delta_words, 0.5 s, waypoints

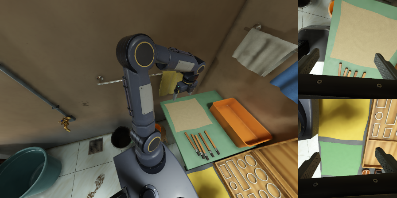R 368 474 -153, 0 100 0, 91 0 41, 110. L 215 494 411, 0 100 0, 91 0 41, 110. Base. Head 62 52. Camera 726, 0 79 61, 100 0 0

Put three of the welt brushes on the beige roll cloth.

R near 2 tipaway 0 L up 1 near 2 tipaway 0 B516522509
